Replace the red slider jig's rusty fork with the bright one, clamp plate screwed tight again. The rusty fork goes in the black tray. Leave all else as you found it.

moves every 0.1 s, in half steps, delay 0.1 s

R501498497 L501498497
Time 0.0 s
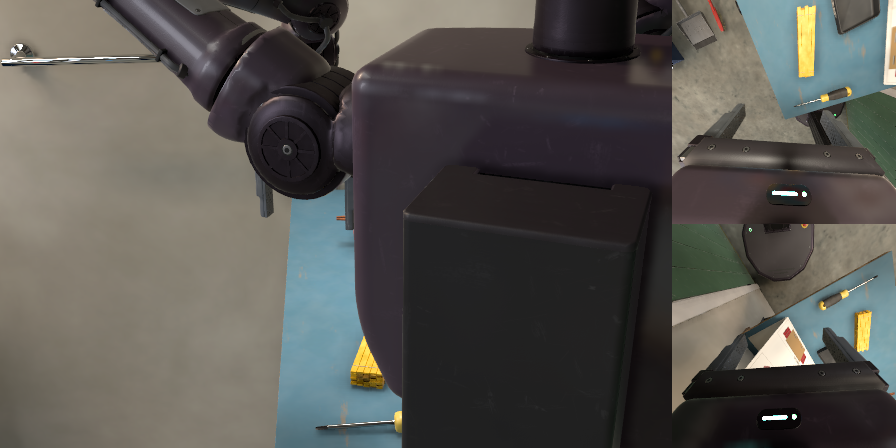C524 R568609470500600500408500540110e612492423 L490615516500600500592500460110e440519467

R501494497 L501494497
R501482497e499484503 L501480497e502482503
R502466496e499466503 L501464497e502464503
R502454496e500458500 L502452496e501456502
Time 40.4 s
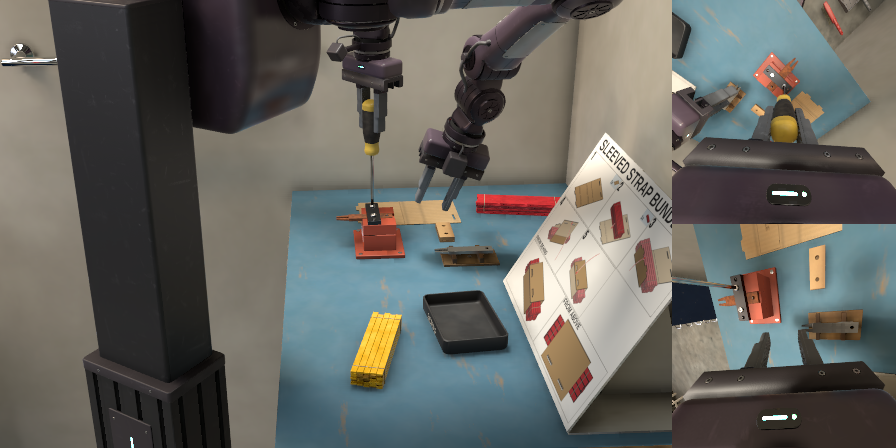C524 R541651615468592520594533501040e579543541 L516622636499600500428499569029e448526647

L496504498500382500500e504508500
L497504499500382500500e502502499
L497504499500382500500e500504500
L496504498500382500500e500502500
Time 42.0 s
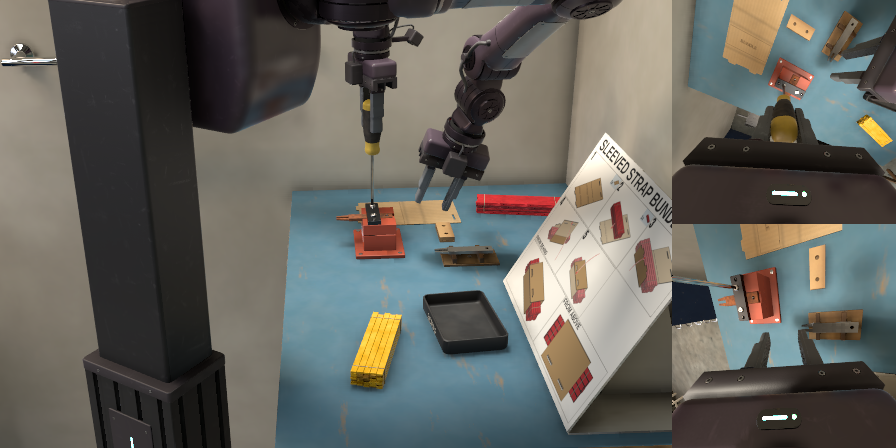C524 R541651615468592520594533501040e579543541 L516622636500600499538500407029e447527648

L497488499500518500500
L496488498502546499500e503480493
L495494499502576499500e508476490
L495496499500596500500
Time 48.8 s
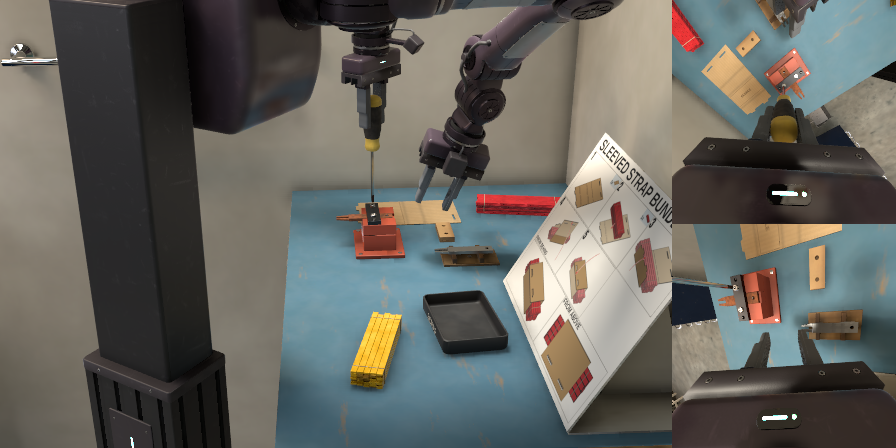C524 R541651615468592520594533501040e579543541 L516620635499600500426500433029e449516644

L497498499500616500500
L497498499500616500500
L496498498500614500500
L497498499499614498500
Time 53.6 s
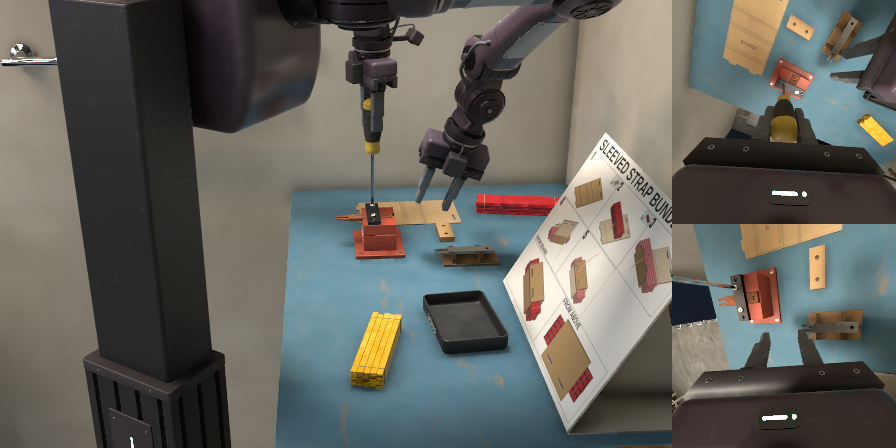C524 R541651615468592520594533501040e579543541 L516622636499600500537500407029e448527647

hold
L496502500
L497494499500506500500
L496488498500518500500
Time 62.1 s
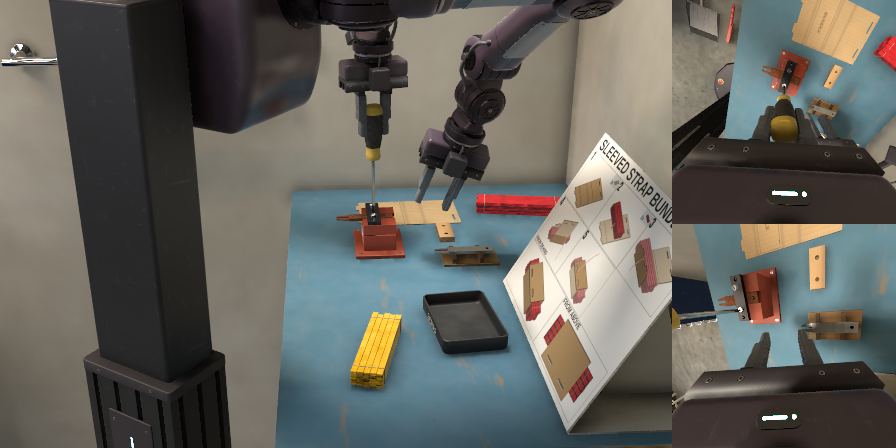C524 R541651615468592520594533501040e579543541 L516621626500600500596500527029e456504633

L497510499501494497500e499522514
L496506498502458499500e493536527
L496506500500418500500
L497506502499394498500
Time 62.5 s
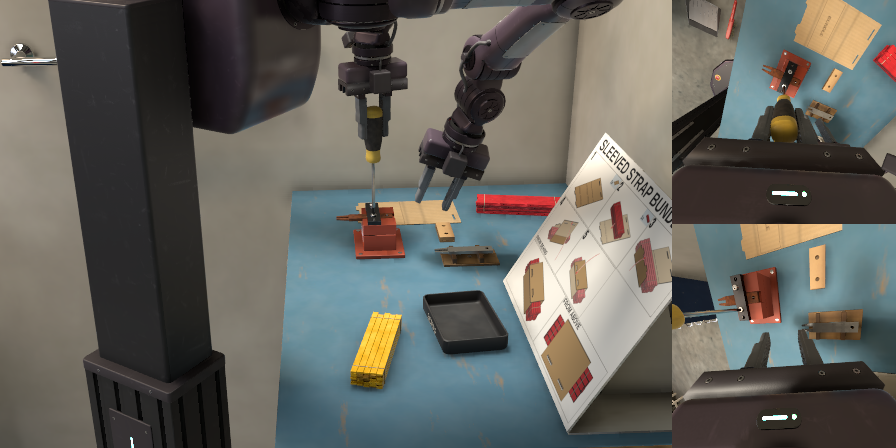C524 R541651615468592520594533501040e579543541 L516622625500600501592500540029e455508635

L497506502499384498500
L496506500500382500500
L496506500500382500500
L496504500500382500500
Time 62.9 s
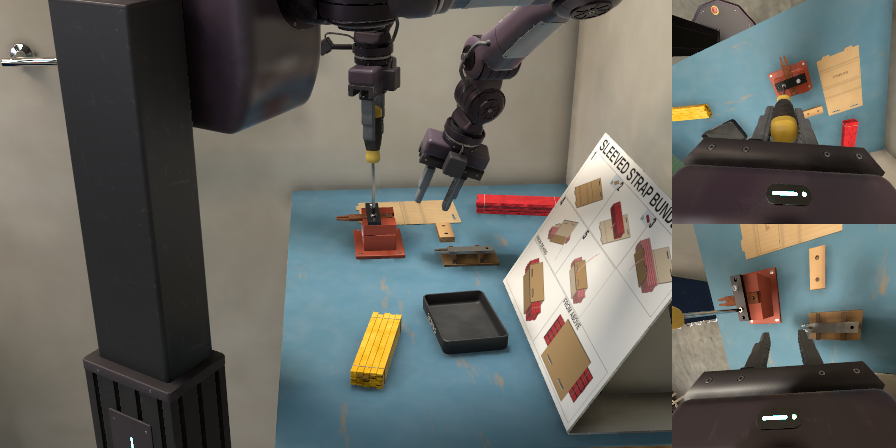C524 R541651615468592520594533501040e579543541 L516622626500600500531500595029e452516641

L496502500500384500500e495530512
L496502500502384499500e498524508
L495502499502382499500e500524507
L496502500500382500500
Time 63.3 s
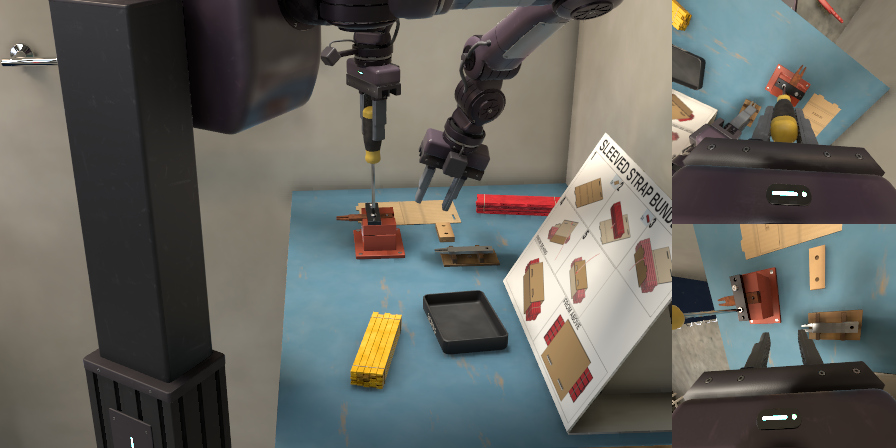C524 R541651615468592520594533501040e579543541 L516622626500600500445500583029e451522644

L496502500500382500500e499524505
L496502500500382500500e503504498
L497502499500384500500e504506500
L496502498500384500500e506504499
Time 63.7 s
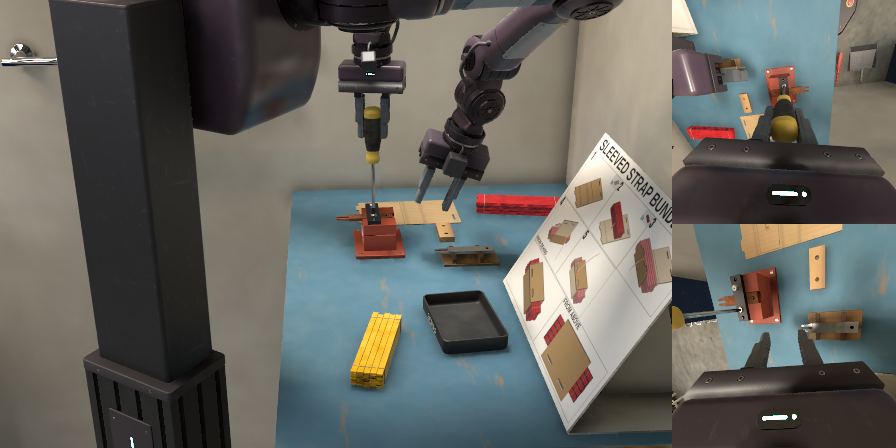C524 R541651615468592520594533501040e579543541 L516622626500600500400500508029e450525646

L497502499500382500500e505502497
L497502499500382500500e505502497
L497502499500384500500e504510500
L497502499500384500500e504508500
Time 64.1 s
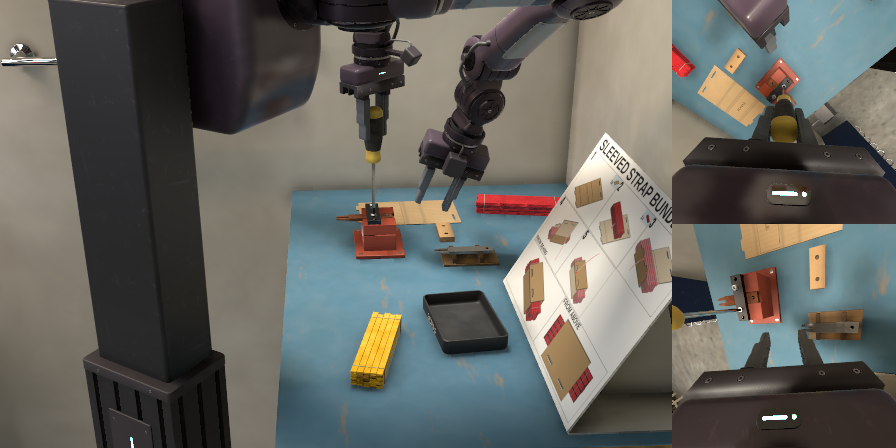C524 R541651615468592520594533501040e579543541 L516622626500600500432500427029e450526646

L497502499500384500500e503500498
L497502499500388500500e502502499
L497502499500402500500
L497502499500442500500
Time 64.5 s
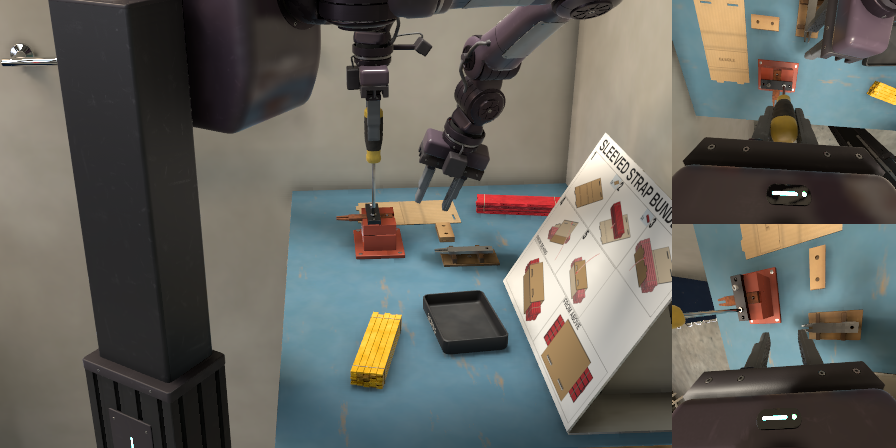C524 R541651615468592520594533501040e579543541 L516622626500600499512499401029e450526646

L496502500502480499500
hold
hold
L497494499500506500500
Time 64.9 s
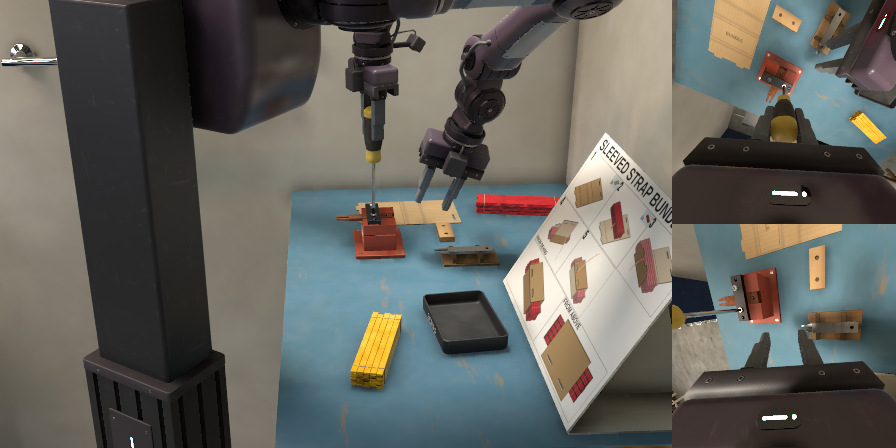C524 R541651615468592520594533501040e579543541 L516622626500600500538500407029e449528647

L497488499500518500500
L497488499500546500500e503478493
L496494498500576500500e507474491
L496496498502598499500
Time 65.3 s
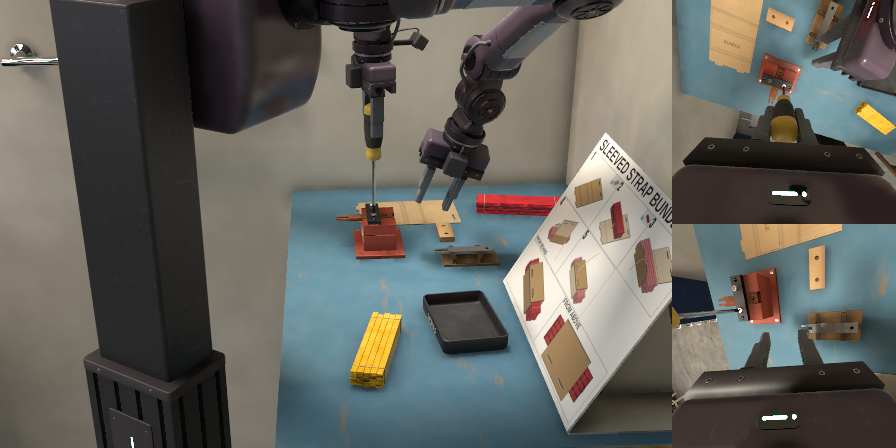C524 R541651615468592520594533501040e579543541 L516621626500600499521500402029e450525646

L496498498502610499500e508468486
L496498500500614500500
L497496502500614500500
L497498499500616500500e510468482
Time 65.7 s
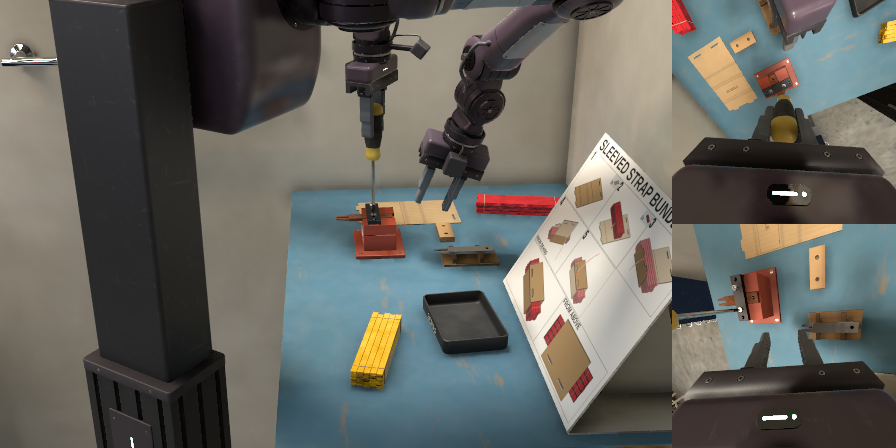C524 R541651615468592520594533501040e579543541 L516621626500600500443500418029e451519643

L496500498500616500500
L497498499500616500500
L497498499500616500500e512468477
L496498500500616500500
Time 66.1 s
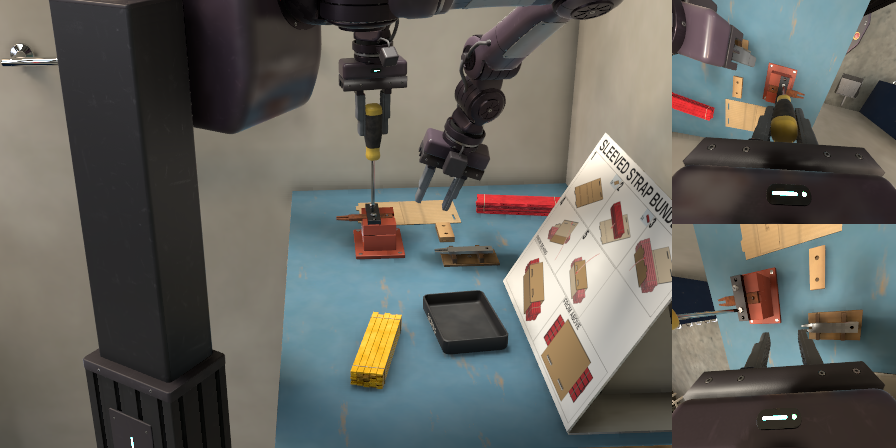C524 R541651615468592520594533501040e579543541 L516621626499600500400499493029e453512639

L496498500499616498500
L497498499499616498500e513470471
L497498499502616499500
L497496499502616499500e509486480
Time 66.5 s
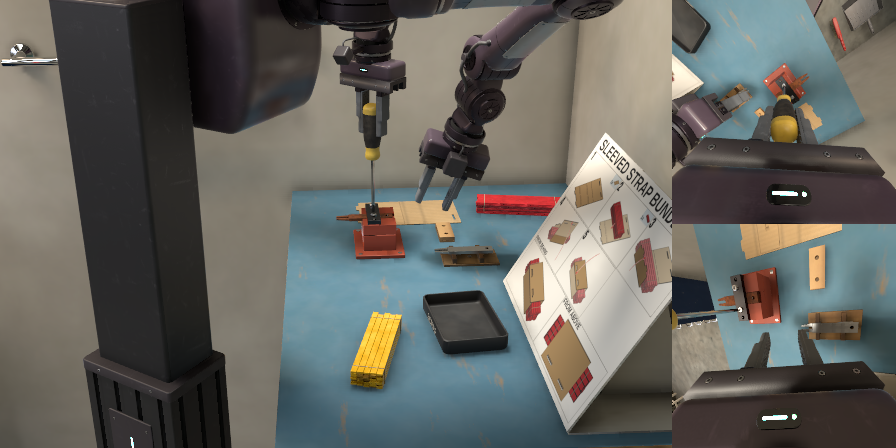C524 R541651615468592520594533501040e579543541 L516621626500600500433500574029e455504633

L497496499500616500500e504498495
L496498500500616500500e503504501
L497500499500616500500e503502498
L496500498500616500500e503502498
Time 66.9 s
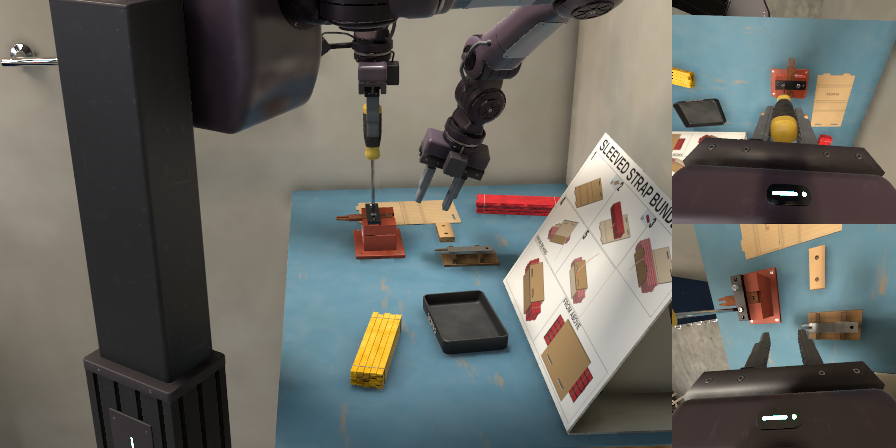C524 R541651615468592520594533501040e579543541 L516621626500600501516499599029e456502630

L497498499500616500500e501508506
L497496499500610500500e495520519
L496498498500596500500e497516514
L496500500500558500500
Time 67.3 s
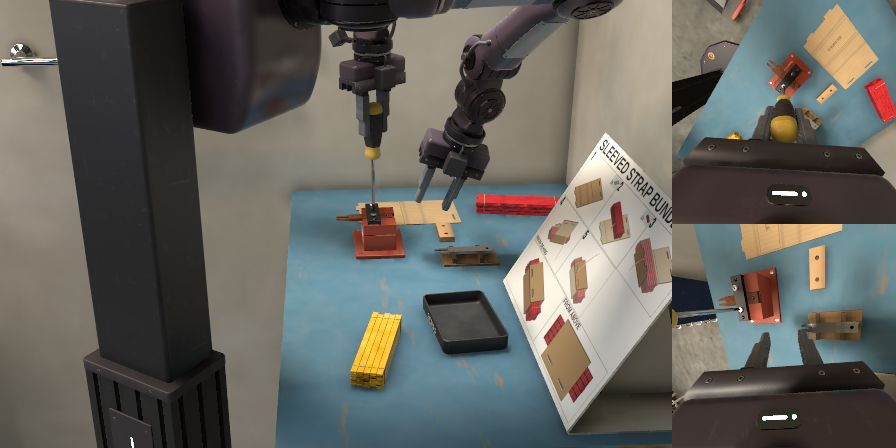C524 R541651615468592520594533501040e579543541 L516621626500600500586500551029e455503632

L497498499500520500500
hold
hold
L497500499
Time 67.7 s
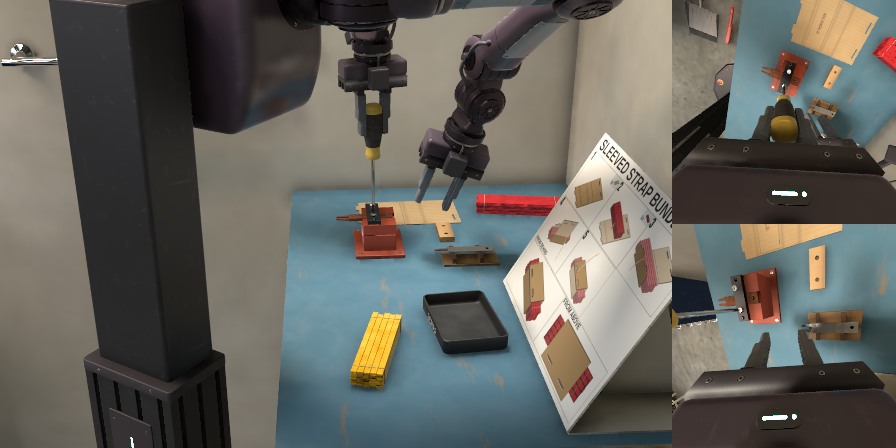C524 R541651615468592520594533501040e579543541 L516621626500600500596500526029e455503632

L496504498
L496508498e504514507
L497510499500494500500e502524515
L497506499500458500500e495536526
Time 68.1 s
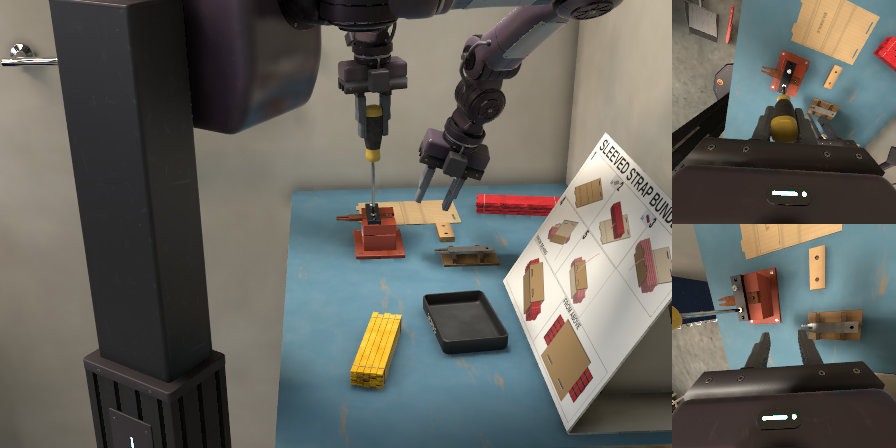C524 R541651615468592520594533501040e579543541 L516622626500600500596500527029e456504633

L496504500500416500500
L496504500499394498500
L496504500499386498500
L496502500499382498500
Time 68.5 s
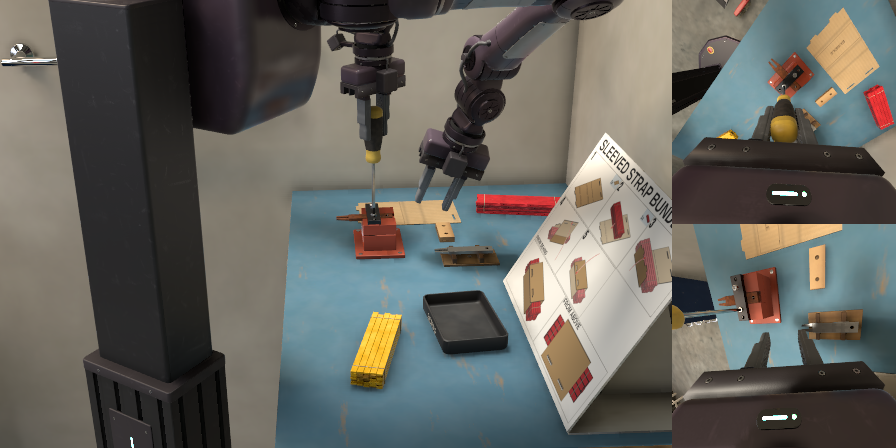C524 R541651615468592520594533501040e579543541 L516622626500600500569500572029e454511638

L496502500499382498500
L497502499500382500500e496536516
L497502499500382500500
L495502499500382500500e498524508
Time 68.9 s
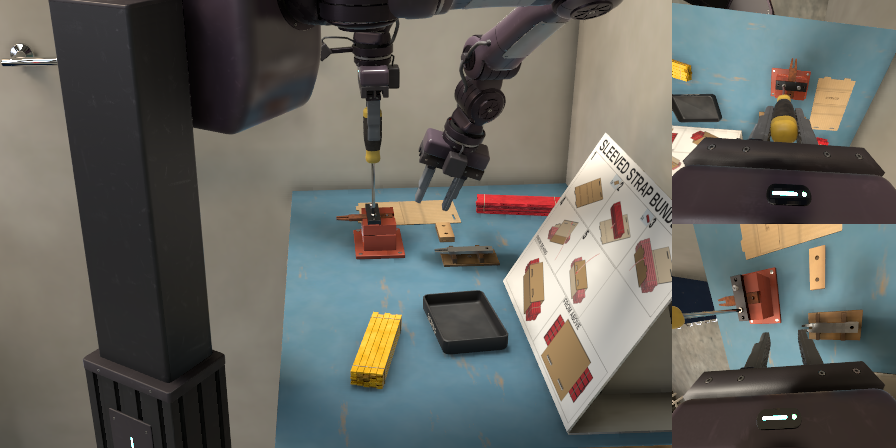C524 R541651615468592520594533501040e579543541 L516622626500600500486500599029e452519643

L495502499500382500500
L495502499500382500500
L495502499500384500500e498526508
L495502499500384500500e503508501
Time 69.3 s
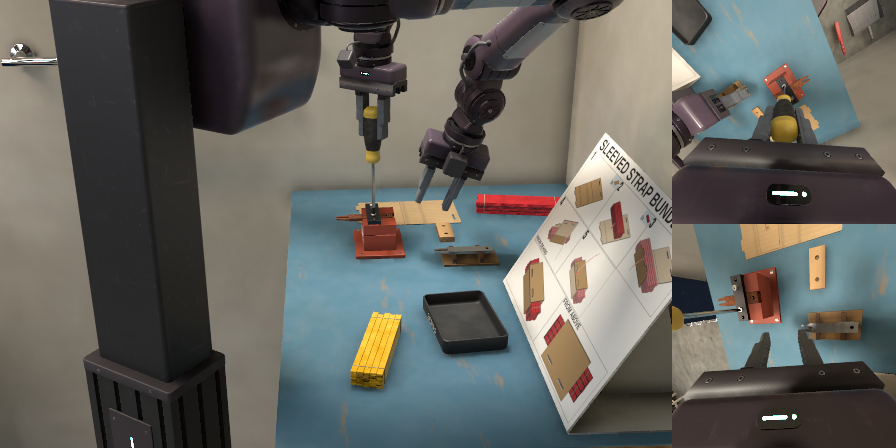C524 R541651615468592520594533501040e579543541 L516622626500600500414500551029e450525645

L496502498500382500500e503500498
L496502498500382500500e505500497
L497502499500382500500e504508500
L497502499500384500500e503500498
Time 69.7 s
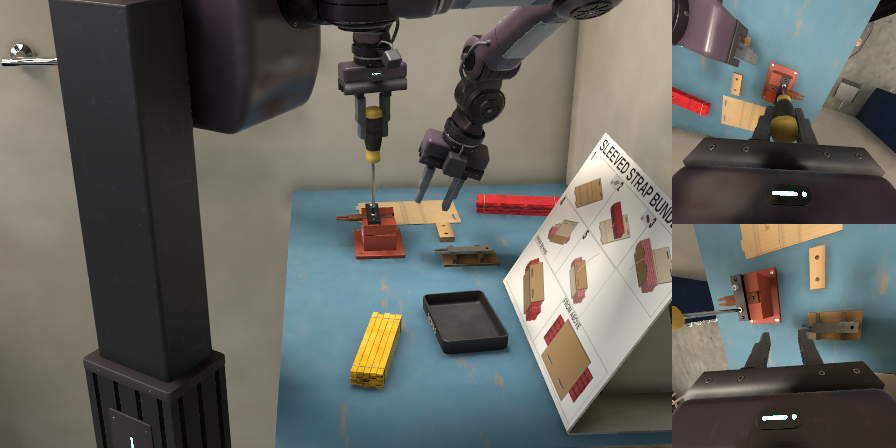C524 R541651615468592520594533501040e579543541 L516622626500600500407500464029e450525646

L497502499500384500500e503500498
L497502499500382500500e502502499
L497502499500382500500e502500499
L496502498500390500500e502502499
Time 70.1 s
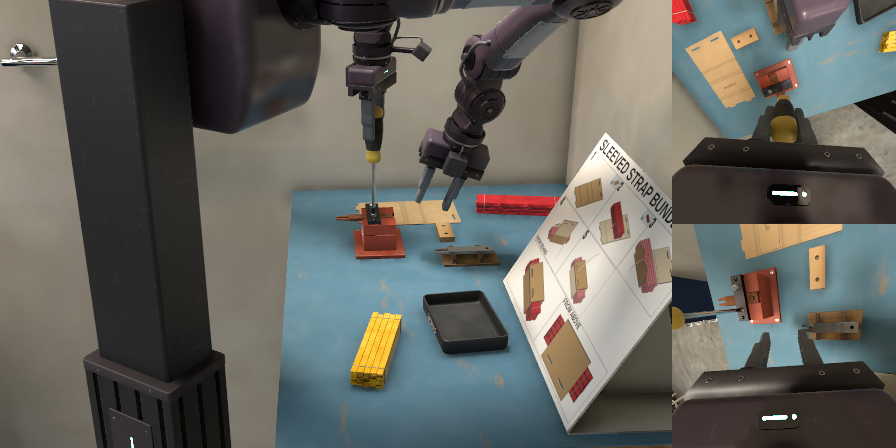C524 R541651615468592520594533501040e579543541 L516622626500600500470500405029e450525646

L496502498500402500500
L496502498500440500500
L497502499499480498500
hold
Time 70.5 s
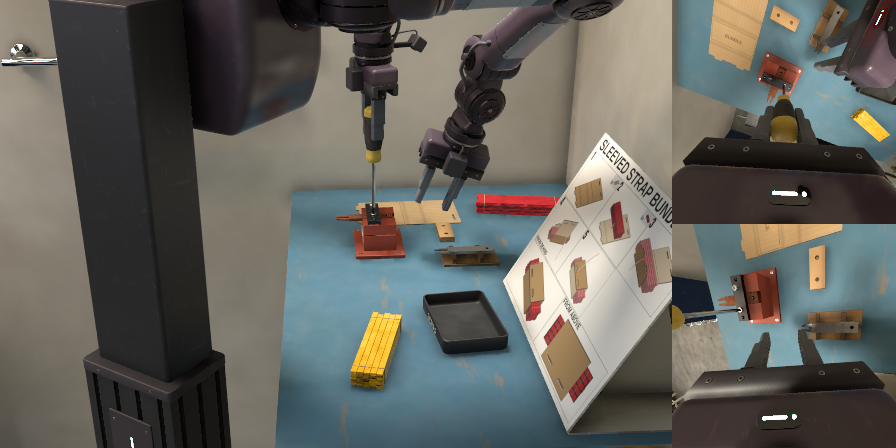C524 R541651615468592520594533501040e579543541 L516622626500600500537500407029e450527646

hold
L496494498500506500500
L496486498500518500500
L497488499500546500500
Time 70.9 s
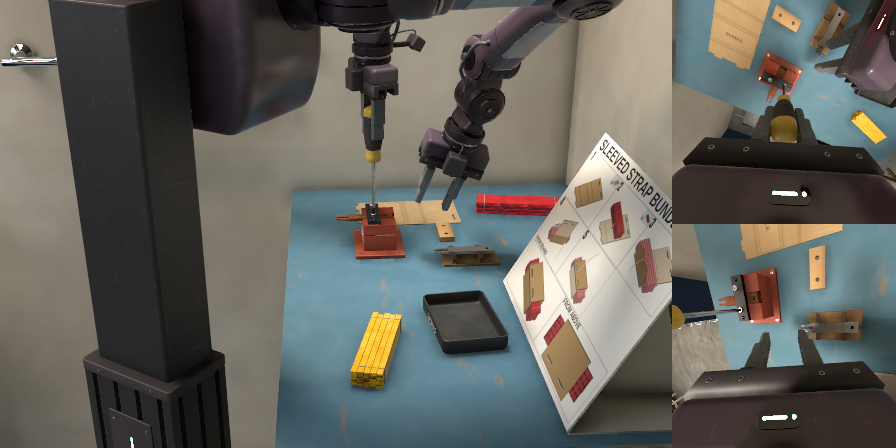C524 R541651615468592520594533501040e579543541 L516622626500600500536500407029e450527646

L497494499500576500500e507474491
L496496498500598500500
L496498498502610499500
L497500499502614499500e510470485
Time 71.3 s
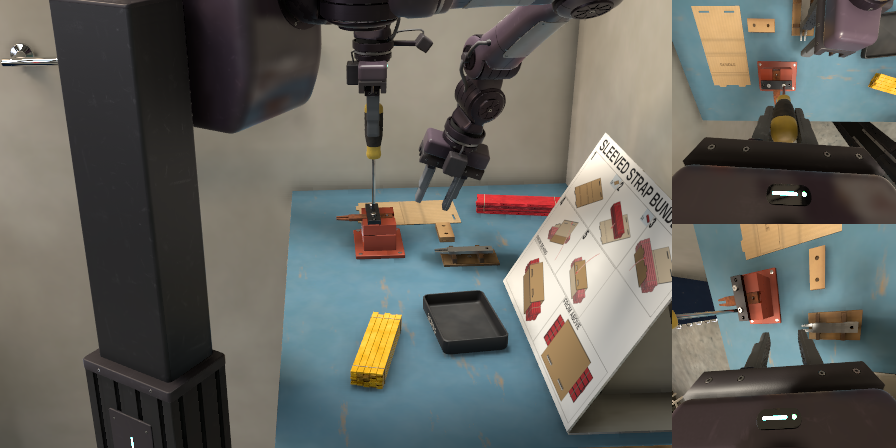C524 R541651615468592520594533501040e579543541 L516620626499600500483499401029e450522645

L496498500500616500500
L496498500500616500500e509466480
L497498499500616500500
L496496498500616500500
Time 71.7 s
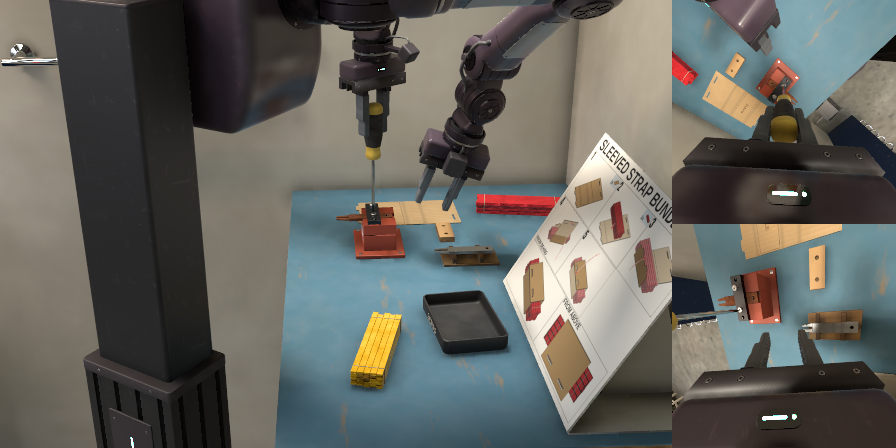C524 R541651615468592520594533501040e579543541 L516621626500600500413500451029e452515641

L496498498500616500500e512468477
L496498500500614500500
L497498499500616500500
L497498499499616498500e513472471
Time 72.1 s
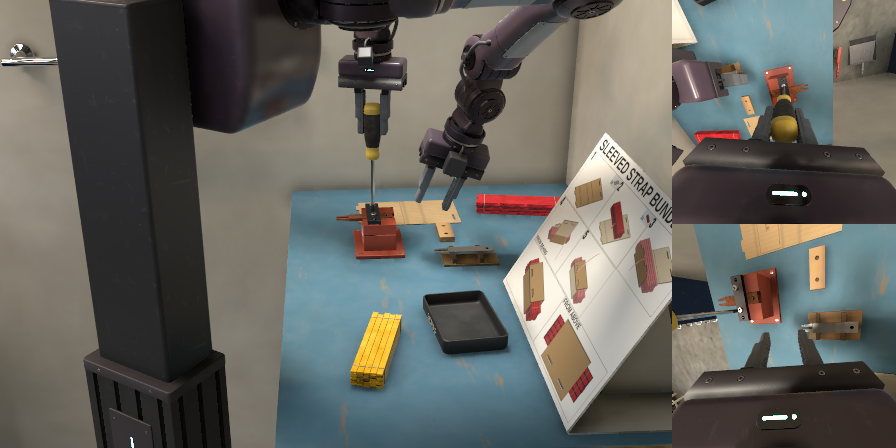C524 R541651615468592520594533501040e579543541 L516620626499600500407499537029e454507636

L497498499499616498500
L497498499500616500500e509486480
L497498499502616499500e505502497
L497498499499616498500e503502501
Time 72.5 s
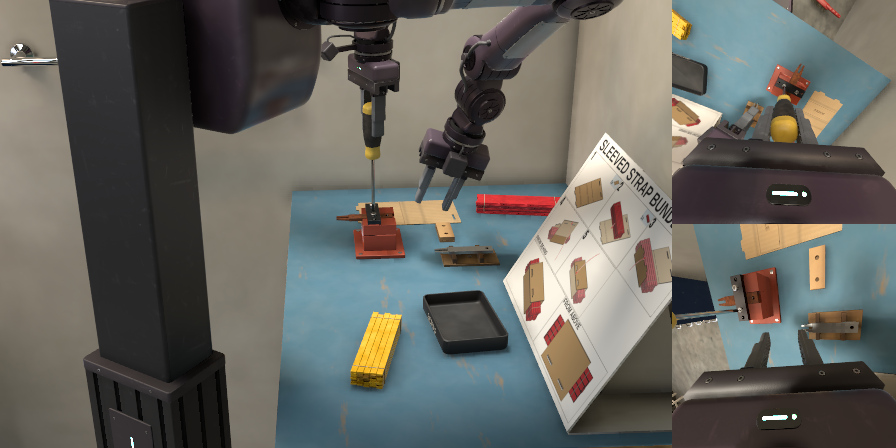C524 R541651615468592520594533501040e579543541 L516621626500600500472500596029e456502630

L496498500500616500500e503502501
L497498499500616500500e503502498
L497498499500614500500e502508503
L497498499500610500500e496520516
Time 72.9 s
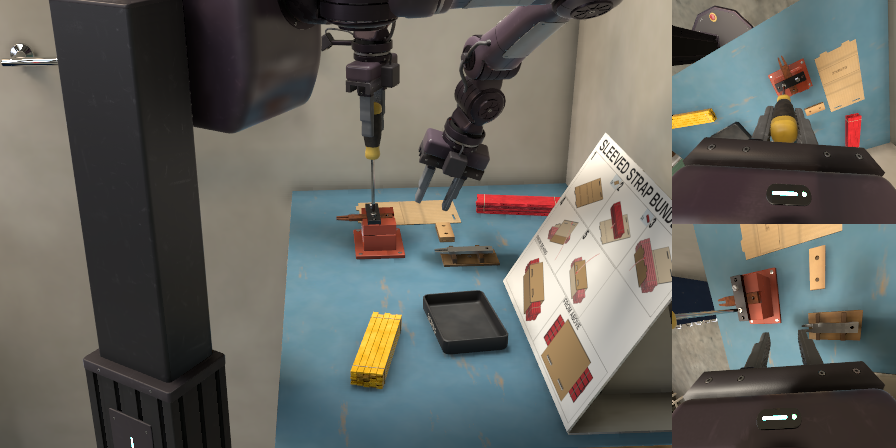C524 R541651615468592520594533501040e579543541 L516621626500600500557500582029e456501630

L496498498500598500500e495522519
L497498499500558500500
L497498499500520500500
hold
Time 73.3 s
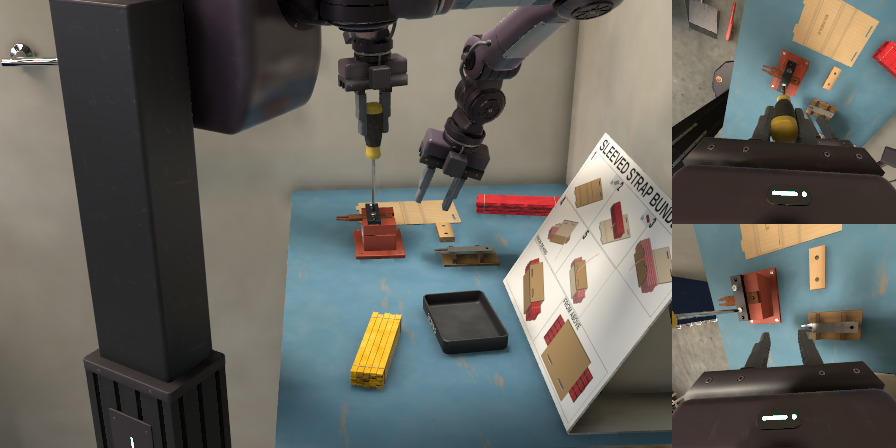C524 R541651615468592520594533501040e579543541 L516620626500600500596500528029e455504633

hold
L497500499
L496504500
L496508500
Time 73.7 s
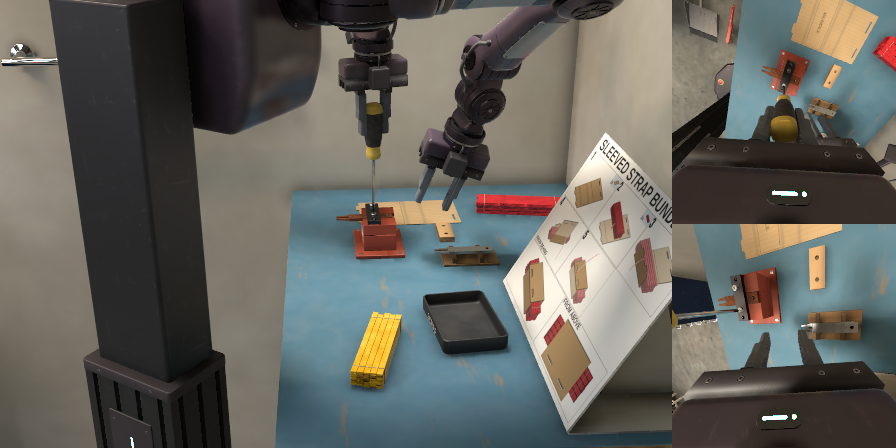C524 R541651615468592520594533501040e579543541 L516621626500600500596500526029e455504632

L497510499500492500500
L497506499500456500500
L495504499500418500500
L496504500499394498500
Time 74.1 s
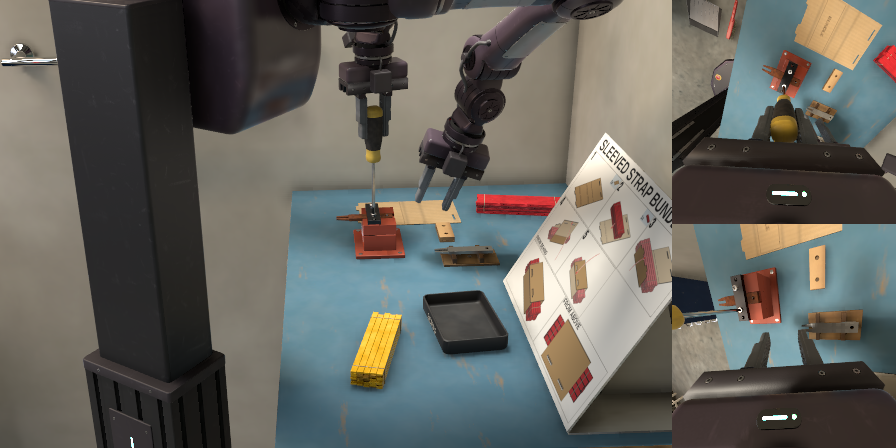C524 R541651615468592520594533501040e579543541 L516622626500600500592500540029e456506634

L496504500499386498500
L496502500500384500500
L496502500500382500500
L496502500500382500500
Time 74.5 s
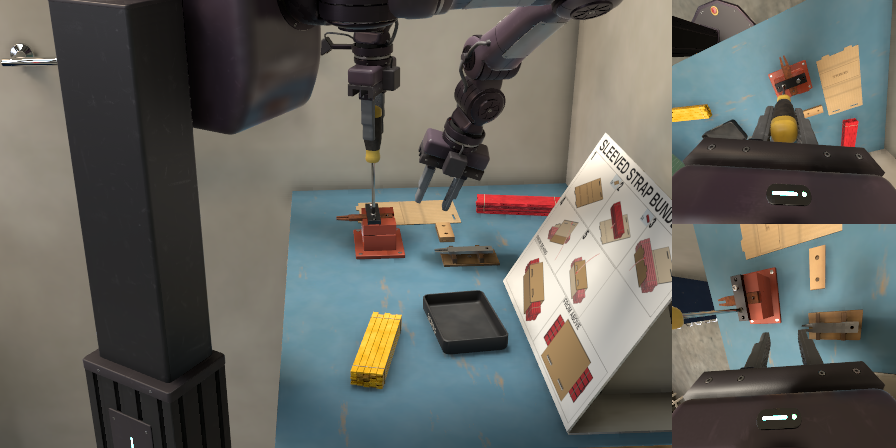C524 R541651615468592520594533501040e579543541 L516622626500600500531500595029e453513640

L496502500500382500500
L495502499500382500500e495534515
L495502499500382500500
L495502499500382500500
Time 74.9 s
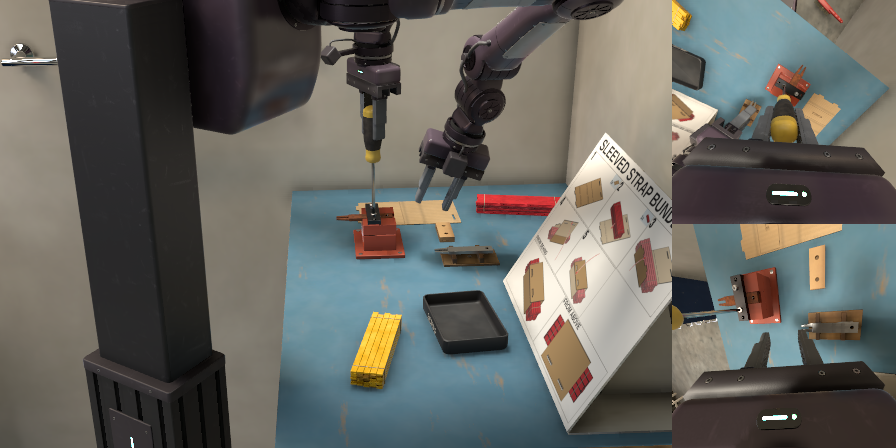C524 R541651615468592520594533501040e579543541 L516622626500600500445500583029e451521644

L496502500500382500500e498528508
L496502500500382500500e503510501
L496502498500382500500e505502497
L496502498500382500500e504508500
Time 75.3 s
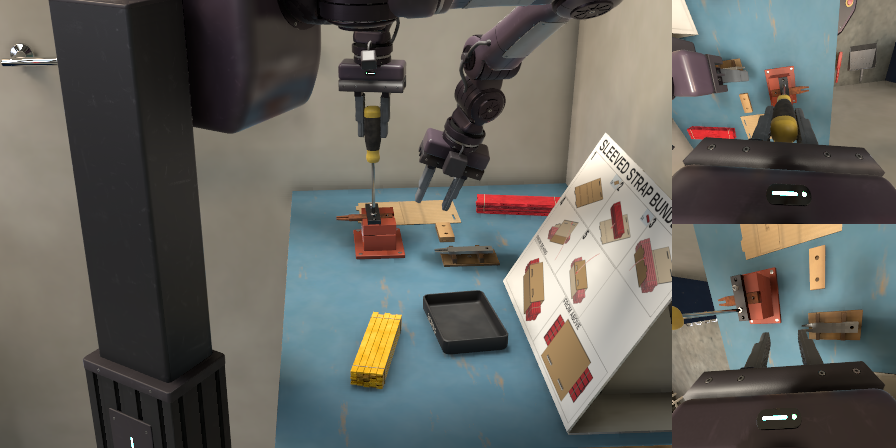C524 R541651615468592520594533501040e579543541 L516622626500600500400500509029e450525646

L496502498500382500500e505500497
L497502499500382500500e503502498
L497502499500384500500e503502498
L497502499500382500500e503500498
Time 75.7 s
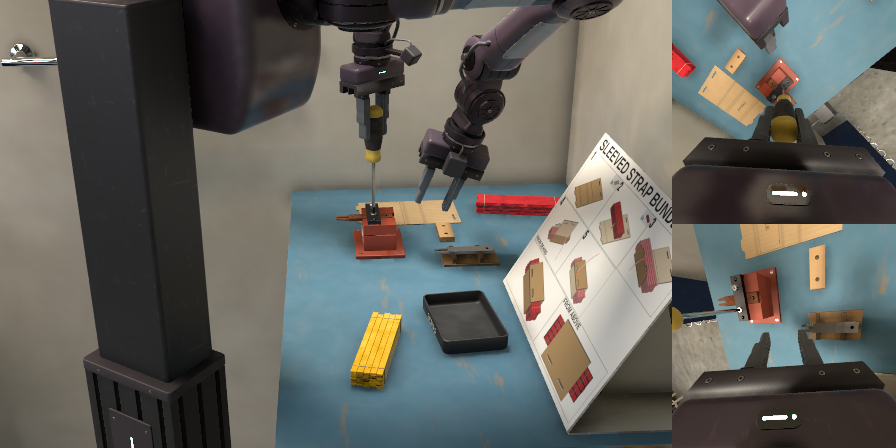C524 R541651615468592520594533501040e579543541 L516622626500600500431500427029e450525646

L497502499500384500500e503506501
L497502499500388500500e503506501
L496502500500402500500e502500499
L495502499500440500500
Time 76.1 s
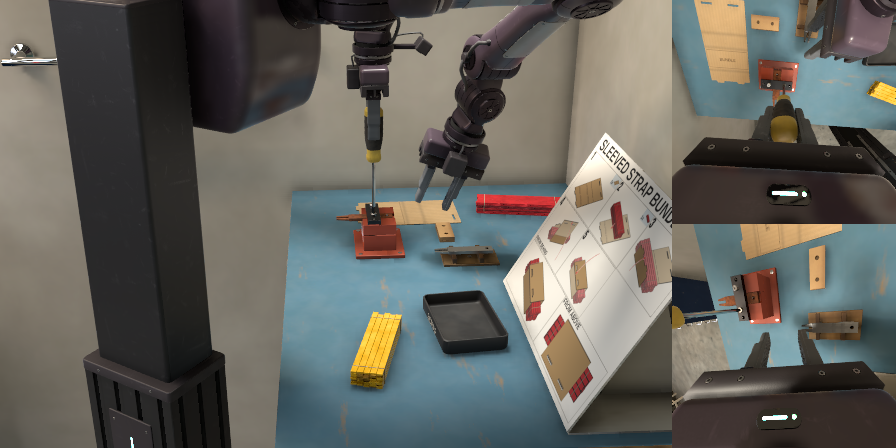C524 R541651615468592520594533501040e579543541 L516622626500600500512500401029e450525646

hold
L496502498500496500500
hold
L497500499500502500500
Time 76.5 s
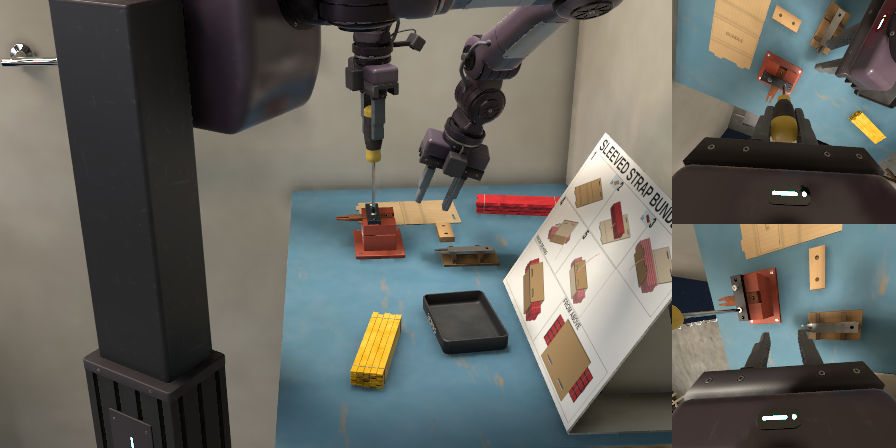C524 R541651615468592520594533501040e579543541 L516622626500600500538500407029e450525646

L497494499500508500500
L496488498500518500500
L496488498500544500500
L496494498500574500500e506474490
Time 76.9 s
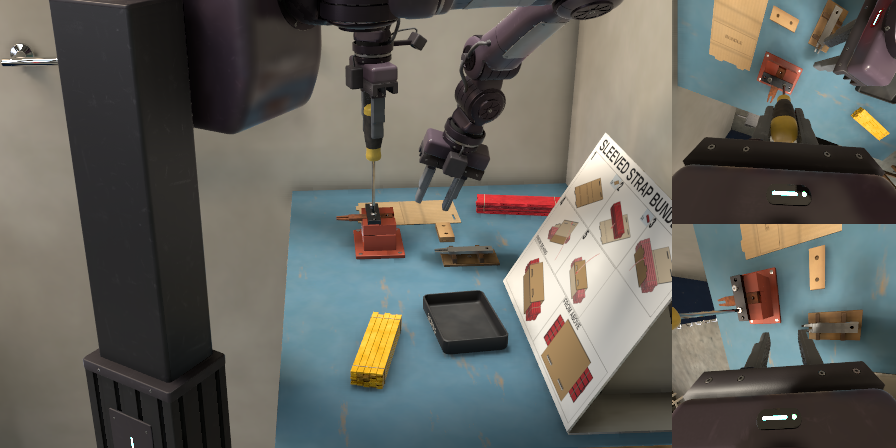C524 R541651615468592520594533501040e579543541 L516621626500600500531500405029e450524646

L496496498500598500500
L497498499502610499500
L497498499499614498500e508470486
L496498500500616500500
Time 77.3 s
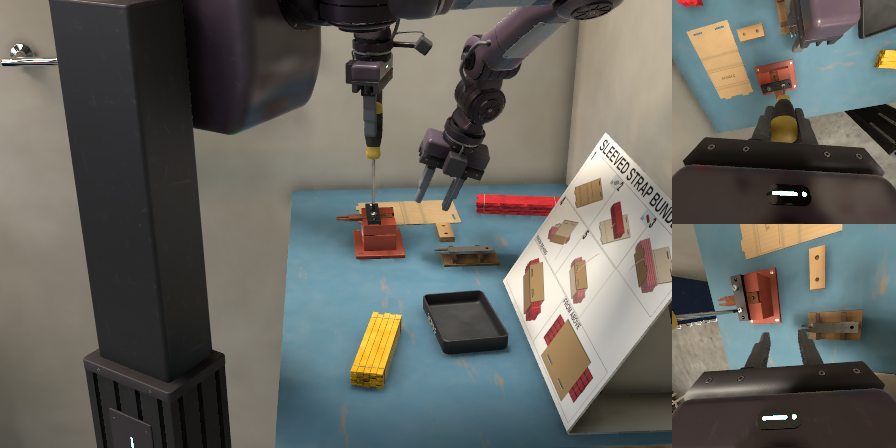C524 R541651615468592520594533501040e579543541 L516620626500600500463500407029e451519643

L496498500502616499500
L496498500500616500500e512468477
L497498499500616500500
L497498499500616500500
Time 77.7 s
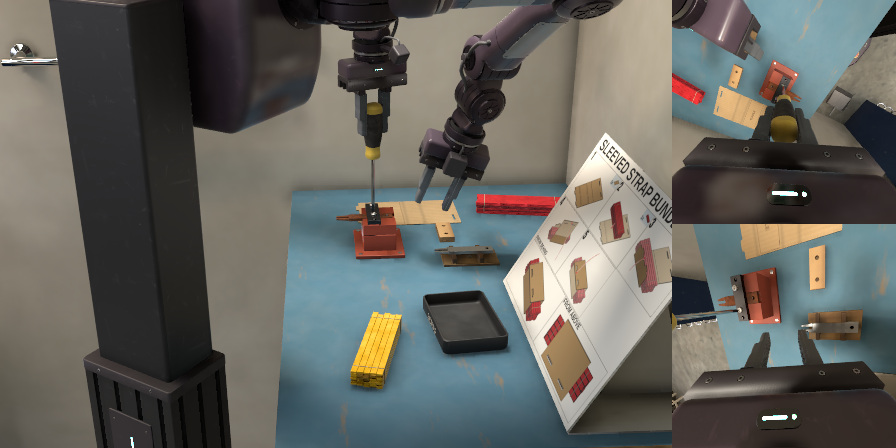C524 R541651615468592520594533501040e579543541 L516620626499600500404499472029e453511639

L496498498500616500500e514470473
L496498500499616498500
L496498500499616498500
L497498499500614500500
